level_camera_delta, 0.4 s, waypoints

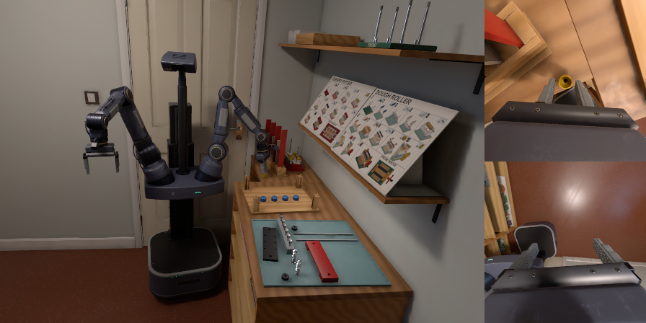R -588 573 1233, 0 100 0, -96 0 -29, 110. L 184 728 1699, 17 98 -7, -39 0 -92, 39. Base. Camera 772, 2 37 93, 100 -7 0

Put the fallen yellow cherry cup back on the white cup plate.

R500500500 L500522500 B500500500
